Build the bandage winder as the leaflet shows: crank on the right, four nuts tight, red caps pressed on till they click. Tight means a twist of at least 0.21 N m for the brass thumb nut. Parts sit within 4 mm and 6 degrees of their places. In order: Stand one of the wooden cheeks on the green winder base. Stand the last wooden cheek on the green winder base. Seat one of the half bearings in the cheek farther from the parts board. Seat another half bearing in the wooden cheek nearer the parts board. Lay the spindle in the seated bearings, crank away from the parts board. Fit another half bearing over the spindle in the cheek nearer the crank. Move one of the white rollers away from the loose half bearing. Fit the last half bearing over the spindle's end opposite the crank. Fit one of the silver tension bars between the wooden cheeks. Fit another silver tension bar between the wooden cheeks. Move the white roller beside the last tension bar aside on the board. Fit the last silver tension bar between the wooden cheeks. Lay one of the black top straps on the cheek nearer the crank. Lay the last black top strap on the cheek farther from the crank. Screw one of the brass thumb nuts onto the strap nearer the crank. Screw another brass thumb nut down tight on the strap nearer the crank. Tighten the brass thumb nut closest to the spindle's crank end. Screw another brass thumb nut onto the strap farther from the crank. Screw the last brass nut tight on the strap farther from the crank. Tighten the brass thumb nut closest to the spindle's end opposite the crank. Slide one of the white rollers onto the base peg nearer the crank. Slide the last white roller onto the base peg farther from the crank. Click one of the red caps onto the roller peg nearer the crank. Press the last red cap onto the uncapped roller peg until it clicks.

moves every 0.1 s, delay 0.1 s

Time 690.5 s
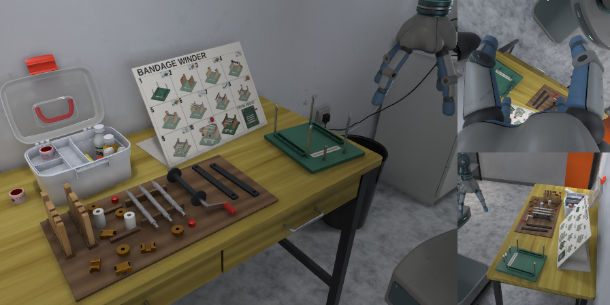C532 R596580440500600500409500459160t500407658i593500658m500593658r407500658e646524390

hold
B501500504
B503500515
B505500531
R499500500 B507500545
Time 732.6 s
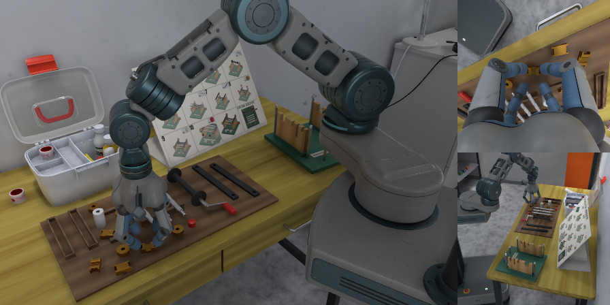C532 R455644400500600500416500554041t500470657i530500657m500530657r471500657e509534414

R500501500
R500506499
R500512499
R500514500
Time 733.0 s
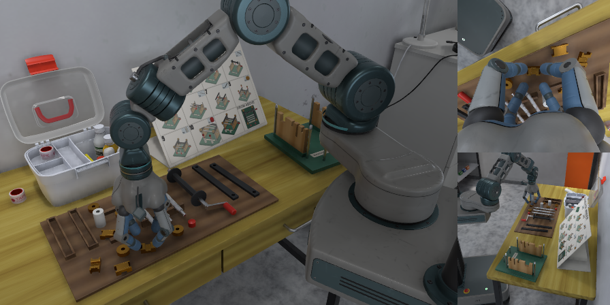C532 R455645400500600500416500554041t500470657i530500657m500530657r471500657e509534414

R500512500
R500510500
R500510500
hold
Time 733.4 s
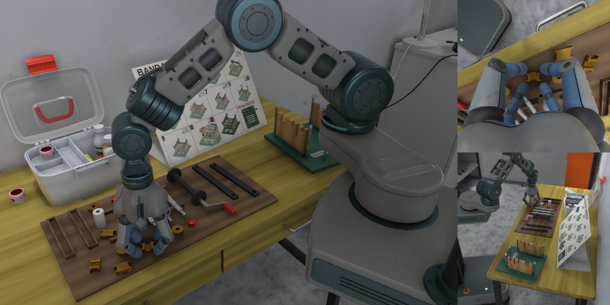C532 R455651400500600500416500554041t500470657i530500657m500530657r471500657e506537414

hold
R500501500
R500499500
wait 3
Rt500505500i495500500m500495500r504500500
hold
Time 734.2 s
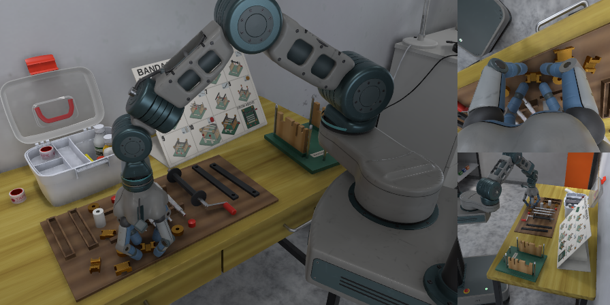C532 R455651400500600500416500554041t500470657i530500657m500530657r471500657e506537414

Rt500505500m500495500r504500500
Rt500505500i495500500m500495500r504500500
Rt500500501i495500500m500495500r505500500
Rt500501499i498500499m500498499r502500499
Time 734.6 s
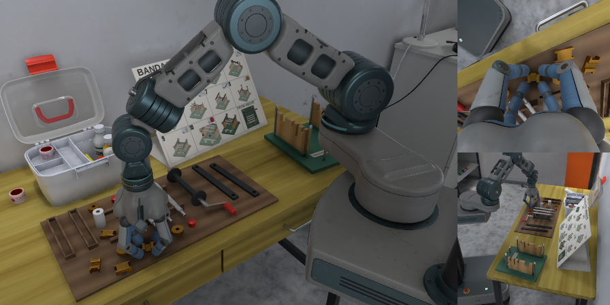C532 R455651400500600500416500554030t500476658i525500658m500525658r474500658e506537414

Rt500504498i494500497m500494497r506500497
Rt500507496i491500495m500491495r509500495
Rt500506497r509500496
Rt500505498i492500497
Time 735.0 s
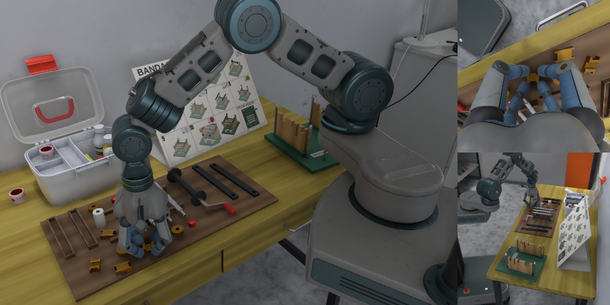C532 R455651400500600500416500554027t500477657i524500657m500523657r476500657e506537414

Rt500504499i494500498m500494498r506500498
Rt500503499i496500498m500495498r505500498
hold
R500496500
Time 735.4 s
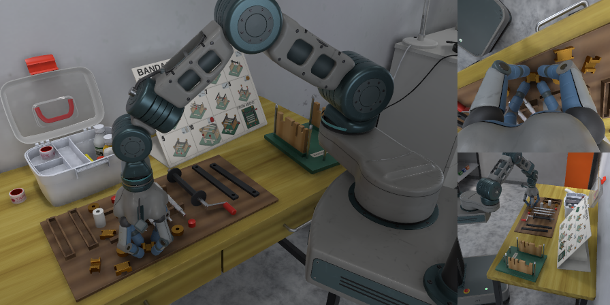C532 R455651400500600500416500554028t500476657i524500657m500523657r476500657e506537414

R500490500
R501483501501501500500
R502476502501502500500
R508476509501504499500
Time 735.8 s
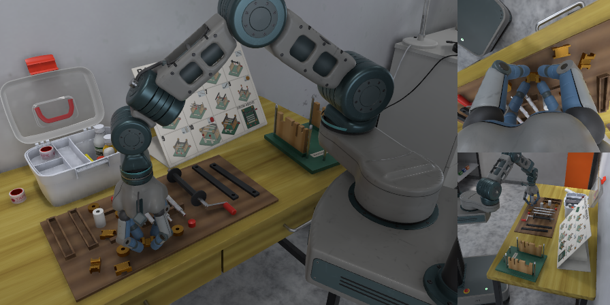C532 R455646400500600500417500555028t500476657i524500657m500523657r476500657e508535414

R518484520501505499500
R526490531501506499500
R534492539501508499500
R539492544502510499500e532485521
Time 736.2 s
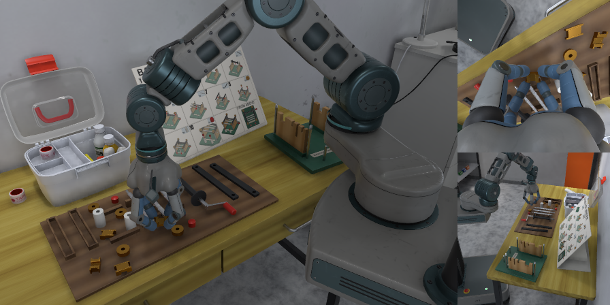C532 R463639410501600502421499562028t500476657i524500657m500523657r476500657e515528418

R541492546503511499500e535488519
R541492547503512498500i494499498m500494498r506499498
R541492546503513498500t500504499
R540492546503513499500
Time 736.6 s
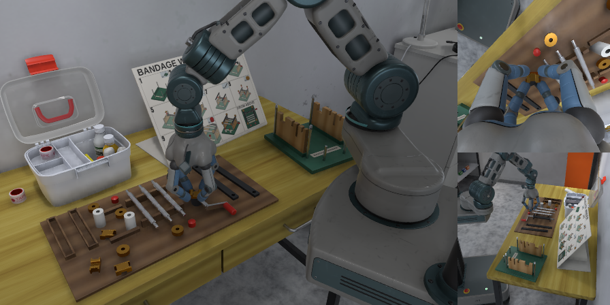C532 R481636430502600505433498574028t500476657i524500657m500523657r476500657e530522427

R540492547503513499500t500505498i493499497m500493497r508499497
R541492547503514499500t500504498i494499498m500494497r507499497
R541492547504515499500i495499498m500495498r506499498
R540492546504515499500t500503499i495499498r505499498
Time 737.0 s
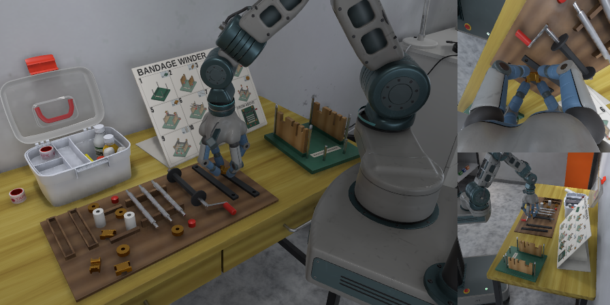C532 R499633450504600509450495586027t500477657i524500657m500523657r476500657e544517434

R540492546504515499500i495499498r506499498e529497512
R540492546504515499500t500504499i494499498m500494498r506499497
R541492547505515500500t500503499i495499498m500495498r505499498
R540492547505514500500i495499498r506499497
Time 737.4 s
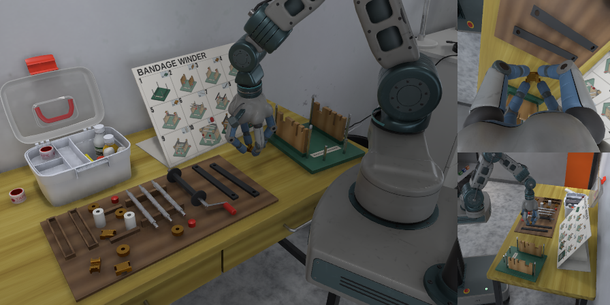C532 R517629470507599513470490595028t500476657i524500657m500523657r476500657e557515439

R540492546504514500500i495499498r506499498
R541492546504514500500i495499498r506499498
R541492546505514500500
R540492547505513501500
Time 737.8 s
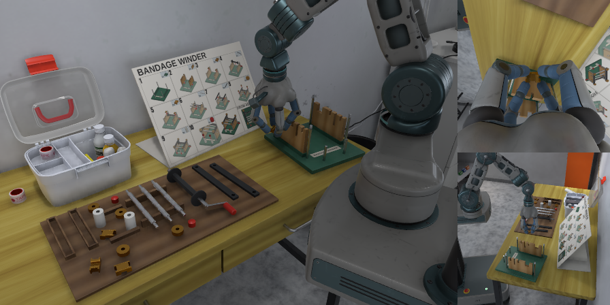C532 R534626490510598517490484598028t500476657i524500657m500523657r476500657e566513444

R540492547504513501500
R541492546504512501500e518505513
R540492546504511501500e518507514
R540492546504510501500e516507515
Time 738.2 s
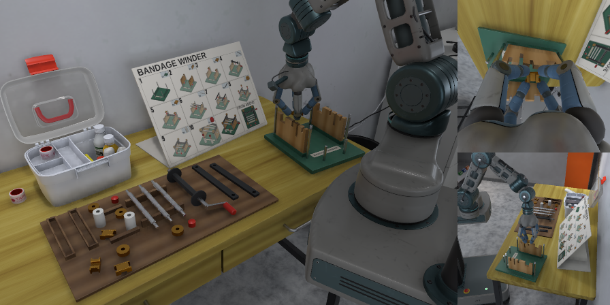C532 R552622510512597520509479597028t500476657i524500657m500523657r476500657e574514449

R539492545504509501500t500504498i494499498r507499497e513507518
R535493540503508500500t500505498i494499498m500493498r507499497e512508516
R529494533503506500500i493499497m500492497r508499496e509507514
R521500524i493499497r508499497
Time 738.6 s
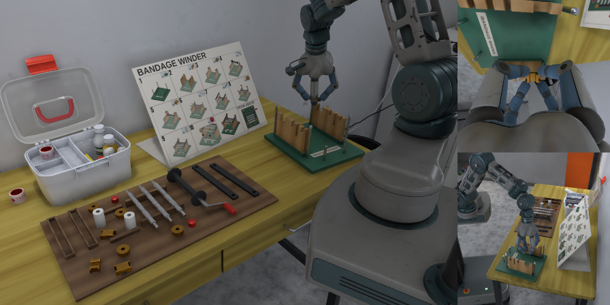C532 R568619528514596522522475594027t500477657i524500657m500523657r476500657e580518456

R511506514502502500500i493499497m500494497r507499497
R505508506i493499497m500493497r508499497
Rt500504499i495499498m500495498r506499498
Rt500503499i496499498m500496498r505499498
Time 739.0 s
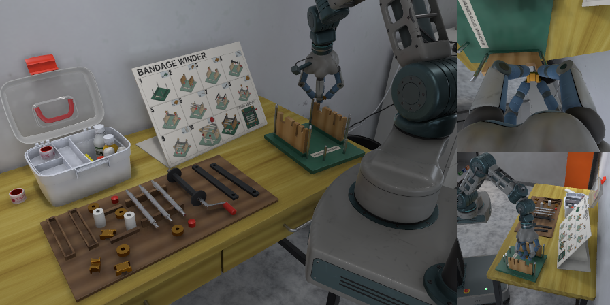C532 R573621534514596524524473593027t500477657i524500657m500523657r476500657e582520461

Ri496499498r505499498
Ri495499498r506499497
Ri495499498r506499497
Ri495499499r506499498
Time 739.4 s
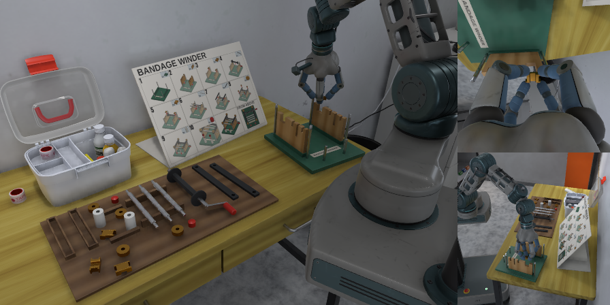C532 R573621534514596524524473593028t500476657i524500657m500523657r476500657e582520461

Ri495499498r506499498
Ri495499498r506499498
Ri495499498r506499498
R500502501i496499498r506499497
